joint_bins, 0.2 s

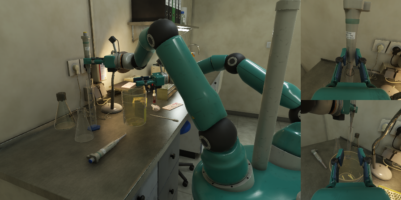R joints -27 64 62 86 53 52, 581 282 1120, 5 100 -5, 99 -4 15, 40. L joints 6 19 99 -125 68 -59, 586 506 1234, 50 87 0, 87 -50 0, 22. Torso joints 542. Camera -384 580 1343, 89 -34 -30, -36 -93 -1

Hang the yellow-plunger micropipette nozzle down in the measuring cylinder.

133 122 128 121 133 135 106 132 133 136 122 133 141 0 128
